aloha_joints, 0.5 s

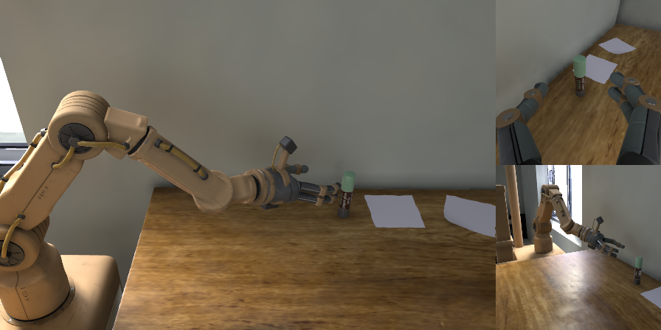R joints 84 29 106 -38 -43 134, 215 -486 120, 54 -79 -28, -82 -57 2, 68, tips 0 -42 122, 10 41 124, -10 41 123. Torso joints 465. Camera -471 -363 619, 83 0 -56, 1 -100 0
[1.462, 0.508, 1.843, -0.661, -0.747, 2.336, 0.65, 0.000, -0.042, 0.122, 0.010, 0.041, 0.124, -0.010, 0.041, 0.123, 0.465]

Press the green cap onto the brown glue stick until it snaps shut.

[1.471, 0.485, 1.868, -0.674, -0.754, 2.346, 0.65, 0.000, -0.042, 0.122, 0.010, 0.041, 0.123, -0.010, 0.041, 0.123, 0.465]
